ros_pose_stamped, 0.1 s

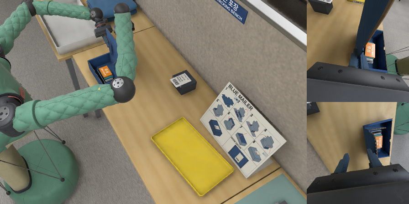R 790 21 295, 3 0 -100, -100 -3 -3, 55. L 738 173 170, 2 -79 -62, -100 0 -2, 6. Base. Camera 286 -1200 1421, 30 53 -79, 87 -49 1
right_pose: {position: {x: 0.7901, y: 0.0207, z: 0.2951}, orientation: {x: -0.719, y: 0.695, z: -0.008, w: 0.010}}
right_gripper: {position: 0.0549}
left_pose: {position: {x: 0.7384, y: 0.1734, z: 0.1703}, orientation: {x: 0.633, y: -0.639, z: 0.317, w: 0.300}}
left_gripper: {position: 0.0059}
base: {forward: 0.0000, left: 0.0000, turn_left: 0.000}

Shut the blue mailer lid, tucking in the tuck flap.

right_pose: {position: {x: 0.7795, y: 0.0605, z: 0.2953}, orientation: {x: -0.718, y: 0.696, z: -0.009, w: 0.011}}
left_pose: {position: {x: 0.7386, y: 0.1739, z: 0.1699}, orientation: {x: 0.634, y: -0.639, z: 0.317, w: 0.300}}
left_gripper: {position: 0.0000}
base: {forward: 0.0000, left: 0.0001, turn_left: 0.000}
